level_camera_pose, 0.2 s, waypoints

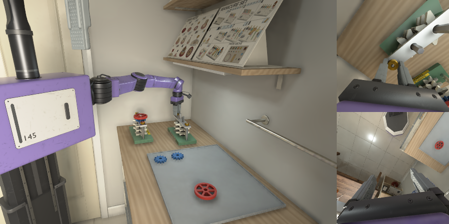R -148 -9 241, 0 100 0, 55 0 84, 94. L 64 432 1330, 0 100 0, -58 0 -81, 29. Base. Camera 572, 0 30 95, 100 -1 0
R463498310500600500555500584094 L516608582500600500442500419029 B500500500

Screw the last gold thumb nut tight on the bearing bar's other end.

L516608583500600500405500470023
